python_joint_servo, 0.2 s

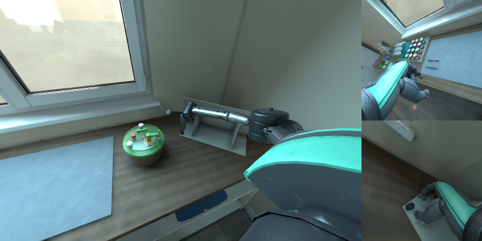R joints 61 54 -74 68 41 -49 61, 608 -444 79, 3 -4 -100, 87 -49 4, 35, tips 15 21 124, 24 72 125, 6 72 125, -10 40 66, -21 39 60. L joints 10 57 26 128 47 -110 40, 389 428 352, 0 -1 -100, -86 -51 1, 21, tips 15 -22 125, 15 -72 125, 7 -43 74, -10 -40 66, -22 -39 60. Torso joints 321. Base. Head -35 35. Camera 96 -50 611, 64 -47 -61, -57 -82 3
right.servo_j([1.063, 0.950, -1.286, 1.194, 0.710, -0.857, 1.057])
right.gripper.move(0.035)
right.move_thumb(0.015, 0.021, 0.124)
right.move_index(0.024, 0.072, 0.125)
right.move_middle(0.006, 0.072, 0.125)
right.move_ring(-0.010, 0.040, 0.066)
right.move_little(-0.021, 0.039, 0.060)
left.servo_j([0.174, 0.999, 0.455, 2.234, 0.817, -1.919, 0.698])
left.gripper.move(0.021)
left.move_thumb(0.015, -0.022, 0.125)
left.move_index(0.015, -0.072, 0.125)
left.move_middle(0.007, -0.043, 0.074)
left.move_ring(-0.010, -0.040, 0.066)
left.move_little(-0.022, -0.039, 0.060)
torso.move(0.321)
base.move(0.000, 0.000, 0.000)
head.move(-0.605, 0.610)

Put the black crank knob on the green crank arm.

right.servo_j([1.061, 0.947, -1.283, 1.179, 0.718, -0.841, 1.044])
right.gripper.move(0.036)
right.move_thumb(0.015, 0.021, 0.125)
right.move_index(0.024, 0.071, 0.125)
right.move_ring(-0.010, 0.040, 0.067)
left.servo_j([0.173, 0.998, 0.456, 2.235, 0.817, -1.919, 0.697])
left.gripper.move(0.020)
left.move_index(0.015, -0.071, 0.125)
left.move_middle(0.007, -0.043, 0.075)
left.move_little(-0.021, -0.039, 0.060)
